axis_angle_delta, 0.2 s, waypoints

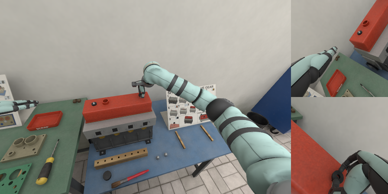R 597 -117 1039, -7 12 -99, 100 3 -7, 11, tips 14 22 91, 15 55 92, 5 38 52. L 438 326 1123, -1 0 -100, -98 21 1, 25, tips 46 -87 63, 22 -120 81, 4 -129 86. Base. Head -14 35. Camera 120 -20 1429, 75 -20 -64, -24 -97 2

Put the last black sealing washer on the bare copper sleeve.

right position: -0.1 -0.1 -0.6; gripper: 0.0; thumb: 0.1 0.7 -0.3; index: 0.2 -0.9 -0.5; middle: 0.0 0.0 0.0
left position: 0.0 0.0 0.0; gripper: 2.4; thumb: 0.0 0.0 0.0
base: 0.0 0.0 0.0
head: 0.0 0.1
